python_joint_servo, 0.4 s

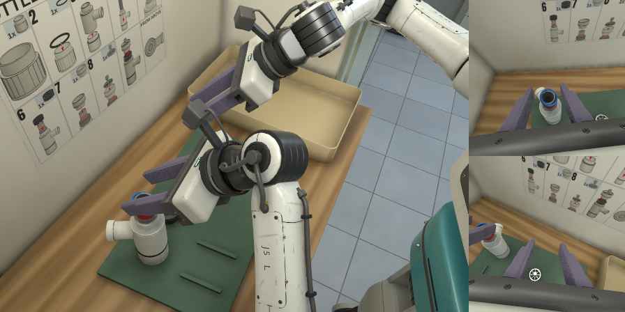R joints 93 56 -80 122 59 -80 -116, 552 -217 246, 69 3 -73, 4 -100 0, 50. L joints 58 -2 -50 96 12 -99 -135, 594 -44 214, 73 -13 -67, -18 -98 0, 56. Torso joints 390. Base. Camera 423 278 711, 7 -65 -75, -98 -18 7
right.servo_j([1.630, 0.976, -1.394, 2.125, 1.038, -1.402, -2.018])
right.gripper.move(0.050)
left.servo_j([1.018, -0.027, -0.868, 1.680, 0.213, -1.721, -2.354])
left.gripper.move(0.056)
torso.move(0.390)
base.move(0.000, 0.000, 0.000)

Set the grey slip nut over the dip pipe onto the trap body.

left.servo_j([1.024, -0.030, -0.864, 1.679, 0.217, -1.726, -2.356])
